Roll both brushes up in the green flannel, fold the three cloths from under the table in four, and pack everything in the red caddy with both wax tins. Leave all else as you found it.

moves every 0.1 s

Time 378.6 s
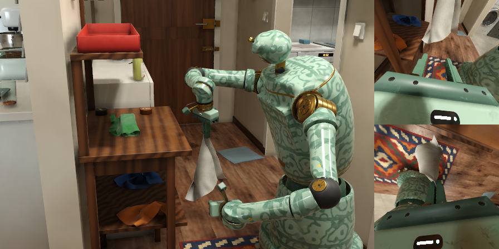C519 R518644635509598515440494580002e508594698 L528690578482531593598500519044e599640505

R502499502500517494500
R503499502500516493500
R502498501500516494500
R502498502499516494500
R502498502499516494500e501503509
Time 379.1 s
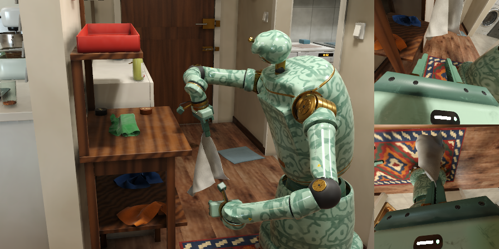C519 R519643636523597510463499593002e508592702 L528690578482531593598500519044e599641505

R502499502500516494500
R502499501500516494500
R503498501500515494500
R502498502499515494500
R502499502499515495500
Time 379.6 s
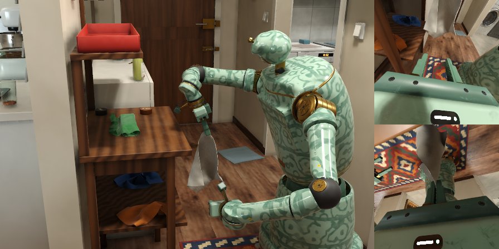C519 R520642636536593500494503600002e509593707 L528690578482531593598500519044e599641505

R502499502500514495500
R502499502500514495500
R502499502499514495500
R502499502499513495500
R502499501500512495500
